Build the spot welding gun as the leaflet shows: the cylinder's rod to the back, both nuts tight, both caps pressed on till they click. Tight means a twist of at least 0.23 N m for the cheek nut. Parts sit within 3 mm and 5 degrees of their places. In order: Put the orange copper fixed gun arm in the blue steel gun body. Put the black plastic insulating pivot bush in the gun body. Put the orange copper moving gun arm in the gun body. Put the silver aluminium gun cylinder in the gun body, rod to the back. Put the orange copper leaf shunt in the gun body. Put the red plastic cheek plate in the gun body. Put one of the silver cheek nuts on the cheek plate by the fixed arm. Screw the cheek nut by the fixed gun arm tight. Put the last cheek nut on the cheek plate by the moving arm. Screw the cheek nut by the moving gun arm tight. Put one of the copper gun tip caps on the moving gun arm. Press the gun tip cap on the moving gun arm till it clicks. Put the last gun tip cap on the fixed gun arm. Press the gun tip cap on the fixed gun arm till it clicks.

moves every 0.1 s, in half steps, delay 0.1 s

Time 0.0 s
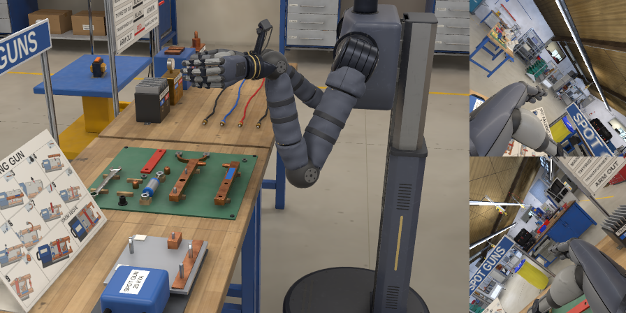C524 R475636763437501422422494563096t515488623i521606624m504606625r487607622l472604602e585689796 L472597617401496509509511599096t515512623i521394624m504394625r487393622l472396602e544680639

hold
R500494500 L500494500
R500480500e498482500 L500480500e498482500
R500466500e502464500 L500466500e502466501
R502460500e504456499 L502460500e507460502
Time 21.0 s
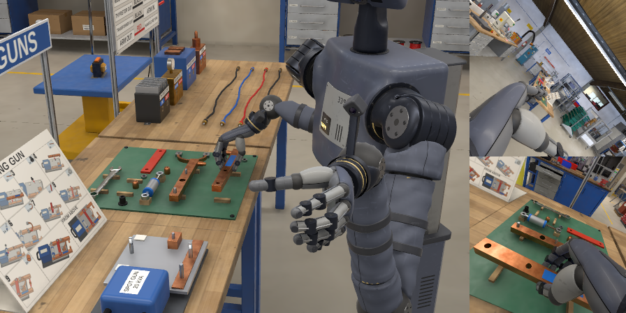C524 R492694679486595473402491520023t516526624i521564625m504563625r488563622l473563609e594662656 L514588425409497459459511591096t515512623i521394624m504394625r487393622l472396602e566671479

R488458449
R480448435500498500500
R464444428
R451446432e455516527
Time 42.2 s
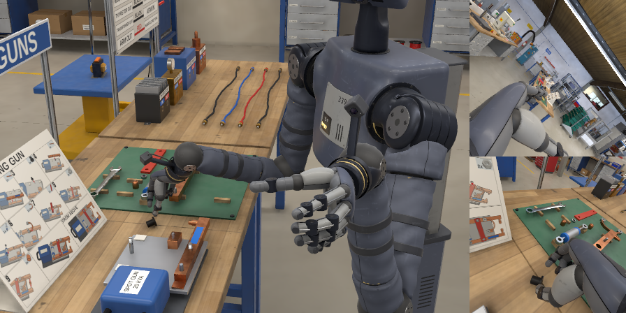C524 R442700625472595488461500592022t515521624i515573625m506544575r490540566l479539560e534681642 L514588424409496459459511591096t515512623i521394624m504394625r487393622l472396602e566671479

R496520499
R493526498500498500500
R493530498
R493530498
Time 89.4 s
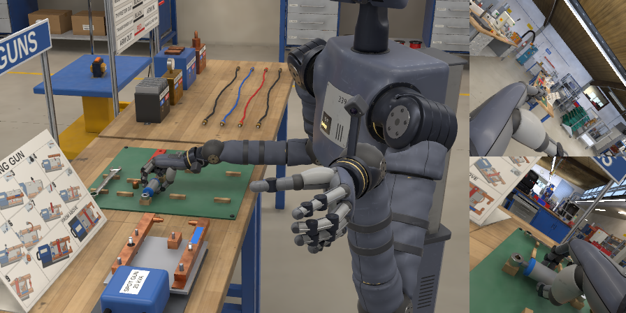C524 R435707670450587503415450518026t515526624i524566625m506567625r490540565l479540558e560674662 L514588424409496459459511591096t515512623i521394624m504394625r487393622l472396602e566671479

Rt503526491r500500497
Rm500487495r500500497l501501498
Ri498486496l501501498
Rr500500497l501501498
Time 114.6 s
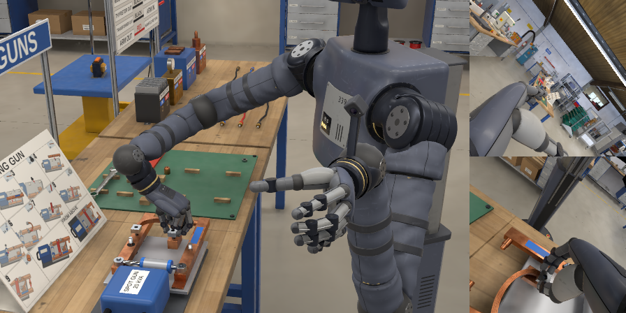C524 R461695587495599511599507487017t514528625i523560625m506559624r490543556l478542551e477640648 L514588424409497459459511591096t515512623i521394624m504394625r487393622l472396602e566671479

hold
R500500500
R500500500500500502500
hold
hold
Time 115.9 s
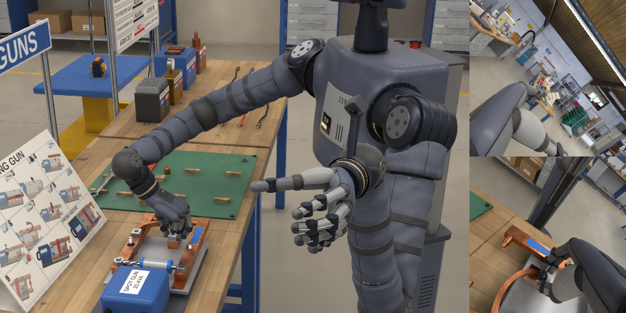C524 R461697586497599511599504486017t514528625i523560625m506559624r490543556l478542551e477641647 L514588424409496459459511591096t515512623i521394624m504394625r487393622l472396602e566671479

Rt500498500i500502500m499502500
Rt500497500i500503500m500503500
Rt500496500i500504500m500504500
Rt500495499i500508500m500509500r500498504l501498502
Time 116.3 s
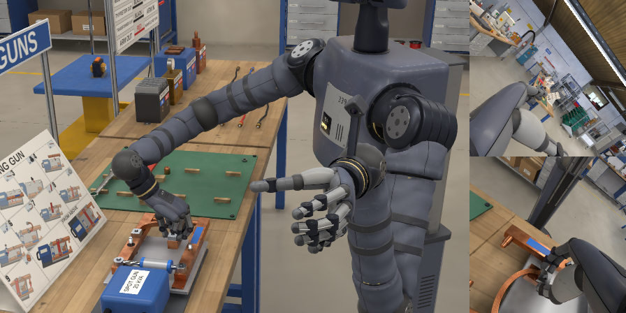C524 R460698586497599511599505487024t514524625i523563625m506563624r490543556l478542551e477641646 L514588424409497459459511591096t515512623i521394624m504394625r487393622l472396602e566671479

Rt500498499r500499503l501497503
Rm500505501r500498507l501498505
Rr500500504l500499503
R500498500t501501500r500499503l500500502
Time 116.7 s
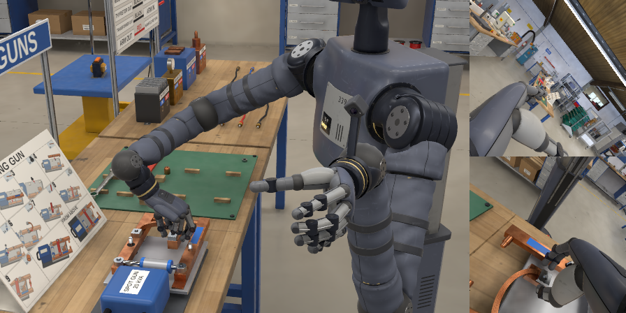C524 R461698586497599511599505487033t515522624i523570625m506570625r490541562l479539556e477641646 L514588424409496459459511591096t515512623i521394624m504394625r487393622l472396602e566671479

R500494500r500500502l500500502
R500488500r500500502
R502480500r500500502
R502472500r500500502l500500502e491478506
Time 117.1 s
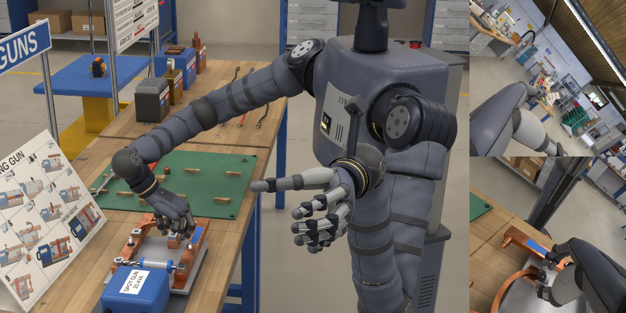C524 R461695586497599511599505487032t515523624i523570625m506570625r490541564l478539558e477640647 L514588424409496459459511591096t515512623i521394624m504394625r487393622l472396602e566671479

R500464498e485468508
R500462498r500499501e487472505
R501470498r500499501
R500478500
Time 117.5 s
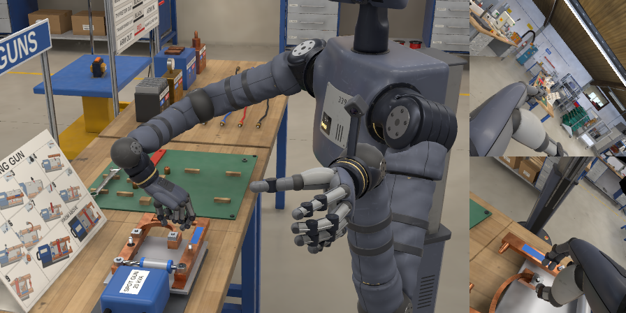C524 R461688586496599511599505487032t515523624i523570625m506570625r490540566l478539559e474635648 L514588424409496459459511591096t515512623i521394624m504394625r487393622l472396602e566671479

hold
hold
R500500500
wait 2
Rt500497501i500506501m500496498
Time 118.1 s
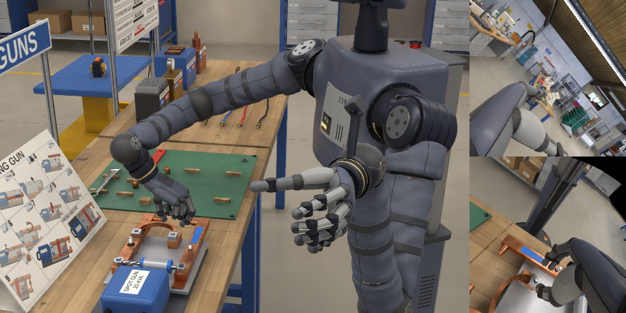C524 R461687586497599511599505487032t515523624i523570625m506570625r490540566l478539559e474634648 L514588424409496459459511591096t515512623i521394624m504394625r487393622l472396602e566671479

Rt500486502i498517502m499483486
Rt500475501i497528501m499477469
Rt500471499i494526499m500479456
Rt500477497i494519496m501489467
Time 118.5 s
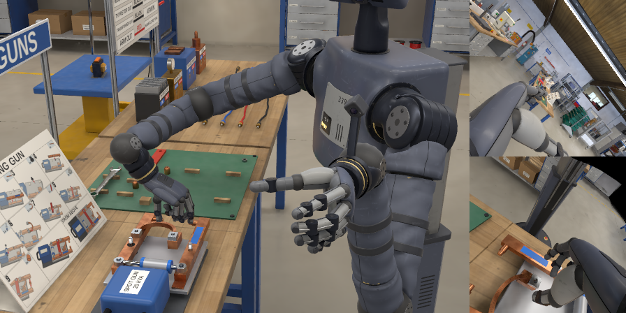C524 R461687586497599511599505487057t515500626i520597627m505546595r490540566l478539559e474634648 L514588424409496459459511591096t515512623i521394624m504394625r487393622l472396602e566671479

Ri495509497
Rm501499494
Rm500501496
hold
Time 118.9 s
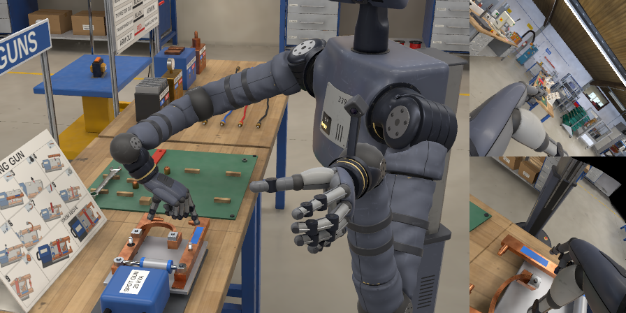C524 R461687586497599511599505487071t515488623i516605624m506543577r490540566l478539559e474634648 L514588424409496459459511591096t515512623i521394624m504394625r487393622l472396602e566671479

R500500500500502500500t500508501i500496501
R500500500499516502500t500515501i500488502m500500499
R500500500499534504500t500515499
R500500502498560507500t500512495i500486496
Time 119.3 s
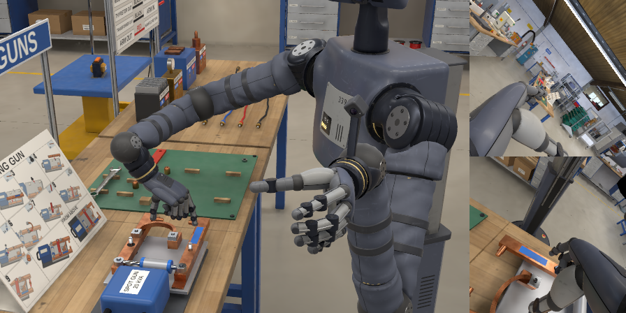C524 R461687586496599511597506478057t515498624i516597626m506544575r490540566l478539559e475634649 L514588424409497459459511591096t515512623i521394624m504394625r487393622l472396602e566671479

R500500502496582509500t500511488i499489491
R500500502497592511500t501511484i500488484
R500498502496590509500t501510487i501490486
R502498500496572507500t499504497i500496498
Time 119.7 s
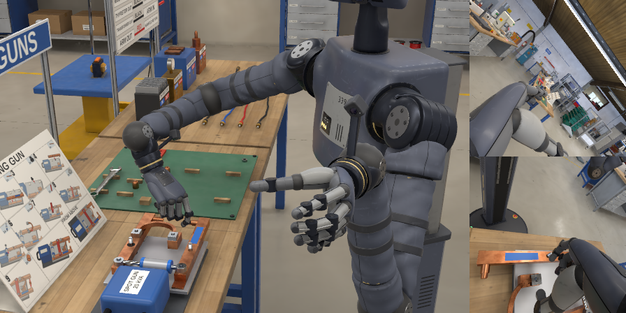C524 R461687586496599511561511422032t516515609i516579611m506544574r490540566l478539559e483635666 L514588425409496459459511591096t515512623i521394624m504394625r487393622l472396602e566671479

R500500500497548505500t499502498i500499497e522490540
R497500511497528505500t500504498i500498499
R494500526497518505500t501511495i501491495m500500497r500500498l501500498
R491500547497522505500t500500499i500500498m501500500r500501500l501500500
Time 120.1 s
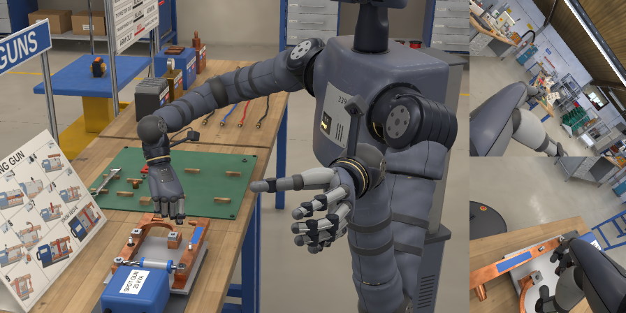C524 R460686588496599511540511409027t516519607i516577609m506544574r490540566l478539559e486634672 L514588424409497459459511591096t515512623i521394624m504394625r487393622l472396602e566671479

R485500567497528505500t501503499i501495497m500500499r500500499l501500499
R484500580496534507500t500494501i500503500m500500502r500500501l500500501
R483500582496536509500l500500501
R481500583498536509500
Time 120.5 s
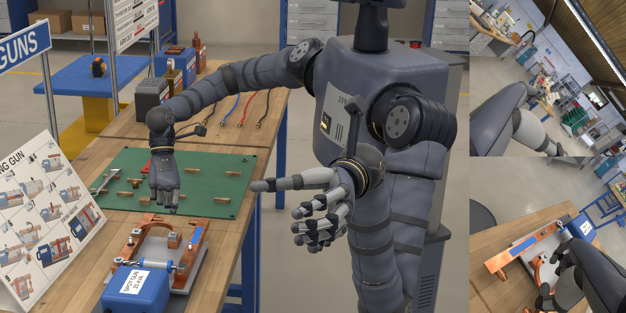C524 R457687602494599509518510402023t516520606i517573607m506544574r490540565l479539559e495628684 L514588425409496459459511591096t515512623i521394624m504394625r487393622l472396602e566671479

R481500583498536507500
R481500583498538509500
R481500583498538509500
R483500582498536509500
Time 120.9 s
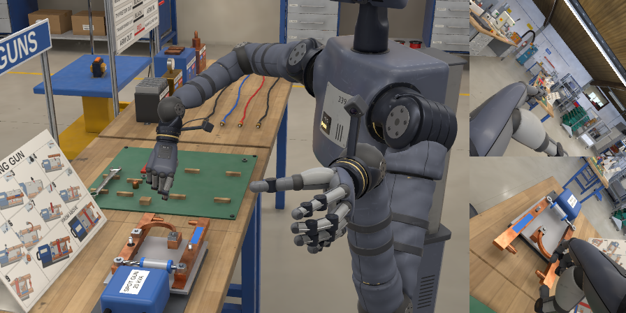C524 R453686620490599510489509401027t516518606i517575608m506544574r490540566l479539559e506616696 L514588424409496459459511591096t515512623i521394624m504394625r487393622l472396602e566671479

R483502584500536508500
R481504583502536510500
R481504583502536510500
R481506583502538508500
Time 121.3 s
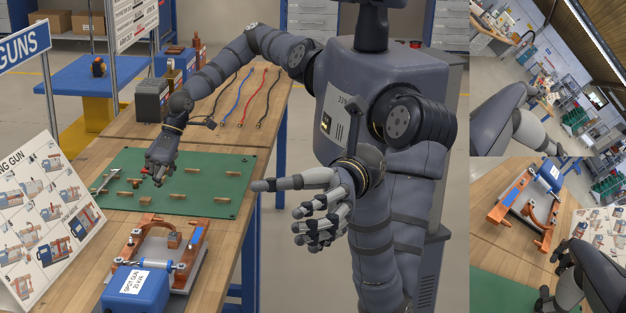C524 R449687639486598513462507408027t516518606i517575608m506544574r490540566l479539559e514603702 L514588424409496459459511591096t515512623i521394624m504394625r487393622l472396602e566671479

R481506583502538508500
R481508583504536509500
R481508583504536509500
R481512583504536507500
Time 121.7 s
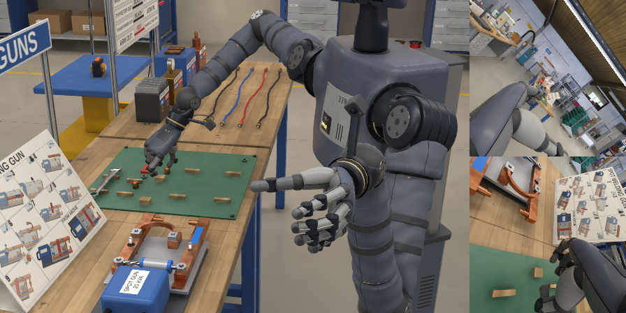C524 R444689659485597520435506424027t516518606i517575608m506544574r490540566l479539559e520593703 L514588424409496459459511591096t515512623i521394624m504394625r487393622l472396602e566671479

R481512583506538507500
R479512583506538507500
R479512583506538509500
R479512583508536506500
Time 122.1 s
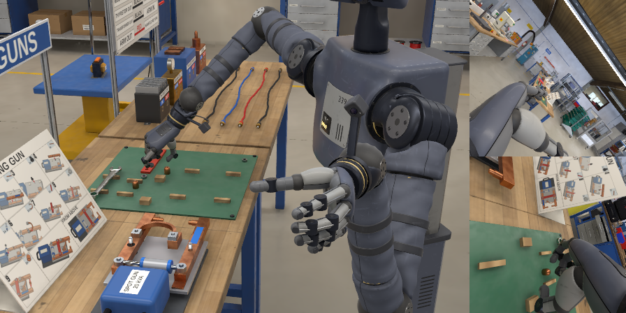C524 R440692678487595528416504445027t516518606i517575608m506544574r490540566l479539559e521593704 L514588424409496459459511591096t515512623i521394624m504394625r487393622l472396602e566671479

R478512581508536506500
R478514581508538506500
R478516581508538506500
R479518583509538504500
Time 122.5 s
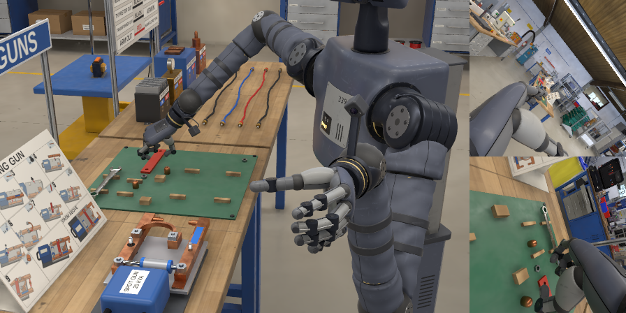C524 R437694694491593535406503467027t516518606i517575608m506544574r490540566l479539559e521595704 L514588424409496459459511591096t515512623i521394624m504394625r487393622l472396602e566671479

R479520583509538504500
R479522583509536504500
R476524582509536502500
R478526579509536502500
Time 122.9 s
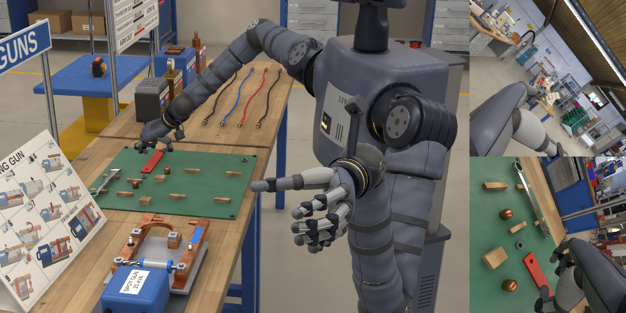C524 R432699712499591542400502495027t516518606i517575608m506544574r490540566l479539559e518601703 L514588424409497459459511591096t515512623i521394624m504394625r487393622l472396602e566671479

R482524570509532502500
R486518553507524502500
R490510535504516501500
R496504517
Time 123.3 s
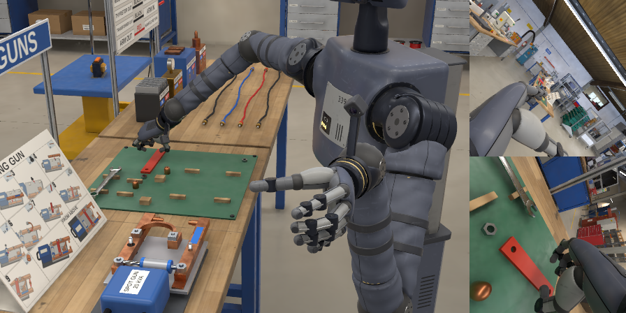C524 R429704727508589545402500517027t516518606i517575608m506544574r490540566l479539559e512610700 L514588425409497459459511591096t515512623i521394624m504394625r487393622l472396602e566671479

R499500504502502500500
hold
hold
R500506502
